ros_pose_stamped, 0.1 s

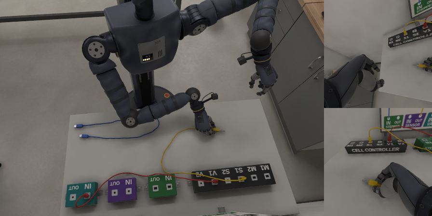R 491 180 14, 32 55 -77, 86 -51 -1, 4, tips 15 32 124, 16 58 125, 6 44 73, -10 40 65, -21 39 59. L 449 350 234, 0 0 -100, -98 -20 0, 14, tips 15 -26 124, 15 -67 126, 6 -44 75, -10 -40 66, -21 -39 60. Base. Camera 699 -212 985, -39 18 -90, 39 92 1
right_pose: {position: {x: 0.4913, y: 0.1798, z: 0.0145}, orientation: {x: -0.817, y: -0.465, z: -0.295, w: 0.171}}
right_gripper: {position: 0.0043}
right_thumb: {thumb_x: 0.0151, thumb_y: 0.0317, thumb_z: 0.1244}
right_index: {index_x: 0.0159, index_y: 0.0582, index_z: 0.1255}
right_middle: {middle_x: 0.0061, middle_y: 0.0438, middle_z: 0.0729}
right_ring: {ring_x: -0.0096, ring_y: 0.0400, ring_z: 0.0650}
right_little: {little_x: -0.0212, little_y: 0.0395, little_z: 0.0588}
left_pose: {position: {x: 0.4488, y: 0.3504, z: 0.2335}, orientation: {x: -0.774, y: 0.633, z: 0.001, w: 0.000}}
left_gripper: {position: 0.0143}
left_thumb: {thumb_x: 0.0149, thumb_y: -0.0261, thumb_z: 0.1242}
left_index: {index_x: 0.0153, index_y: -0.0673, index_z: 0.1256}
left_middle: {middle_x: 0.0062, middle_y: -0.0436, middle_z: 0.0746}
left_ring: {ring_x: -0.0100, ring_y: -0.0401, ring_z: 0.0657}
left_little: {little_x: -0.0215, little_y: -0.0391, little_z: 0.0600}
base: {forward: 0.0000, left: 0.0000, turn_left: 0.000}

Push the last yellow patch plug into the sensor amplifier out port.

right_pose: {position: {x: 0.4913, y: 0.1800, z: 0.0158}, orientation: {x: -0.817, y: -0.465, z: -0.295, w: 0.171}}
right_gripper: {position: 0.0000}
right_thumb: {thumb_x: 0.0160, thumb_y: 0.0474, thumb_z: 0.1196}
right_index: {index_x: 0.0176, index_y: 0.0447, index_z: 0.1207}
right_middle: {middle_x: 0.0061, middle_y: 0.0438, middle_z: 0.0699}
right_ring: {ring_x: -0.0096, ring_y: 0.0400, ring_z: 0.0622}
right_little: {little_x: -0.0206, little_y: 0.0395, little_z: 0.0564}
left_pose: {position: {x: 0.4490, y: 0.3505, z: 0.2334}, orientation: {x: -0.774, y: 0.633, z: 0.001, w: 0.000}}
left_gripper: {position: 0.0147}
left_thumb: {thumb_x: 0.0147, thumb_y: -0.0259, thumb_z: 0.1242}
left_index: {index_x: 0.0151, index_y: -0.0677, index_z: 0.1257}
left_middle: {middle_x: 0.0063, middle_y: -0.0436, middle_z: 0.0742}
left_ring: {ring_x: -0.0100, ring_y: -0.0402, ring_z: 0.0655}
left_little: {little_x: -0.0216, little_y: -0.0393, little_z: 0.0594}
